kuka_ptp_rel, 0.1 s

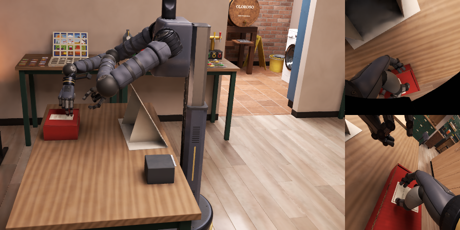R joints 55 20 -70 73 83 -59 -47, 541 9 103, 0 0 -100, 4 100 0, 41, tips 14 20 124, 24 75 125, 6 76 126, -10 41 66, -22 39 60. L joints 59 26 -83 121 42 -108 -73, 440 105 189, 79 33 -52, 51 14 85, 39, tips 15 -20 124, 23 -74 125, 6 -74 126, -10 -40 66, -21 -39 59. Torso joints 762. Base. Camera 258 1885 790, -12 -93 -35, -99 11 5

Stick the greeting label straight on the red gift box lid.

R: PTP_REL {A1 0.59, A2 3.08, A3 -0.13, A4 3.98, A5 0.85, A6 -0.54, A7 1.43}
R: GRIP(41.7)
R: SET_thumb({thumb_x 1.1, thumb_y 0.8, thumb_z 0.0})
R: SET_index({index_x 0.0, index_y -1.6, index_z 0.0})
R: SET_middle({middle_x 0.0, middle_y -1.8, middle_z 0.0})
L: PTP_REL {A1 0.00, A2 0.04, A3 0.01, A4 -0.17, A5 0.02, A6 0.16, A7 -0.14}
